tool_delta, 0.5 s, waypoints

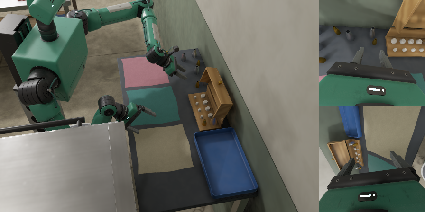R -70 1133 891, 71 69 12, -65 72 -25, 110. L 128 1180 1263, 75 67 3, 3 1 -100, 48. Base. Camera 2126, 0 75 66, 100 0 0

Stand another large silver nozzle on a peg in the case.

R500500500500500500500 L517401568500499500503 B500500500
